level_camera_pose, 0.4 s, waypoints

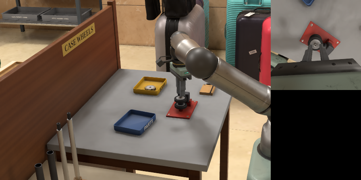R 139 792 1686, 0 100 0, -33 0 94, 22. Base. Camera 885, -3 42 91, 100 6 0
R535698672500600500467500594022 B500500500

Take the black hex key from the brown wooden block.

R543696681500600500414500551022
